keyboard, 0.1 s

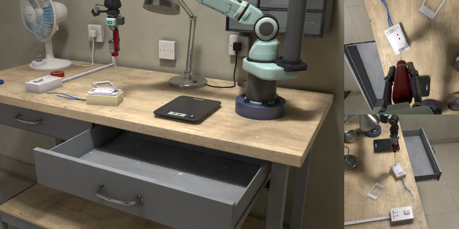R -204 256 1381, -1 100 0, 34 0 94, 27. Camera 617, 0 35 94, 100 0 0

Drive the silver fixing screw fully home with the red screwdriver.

> d1 e11 x27
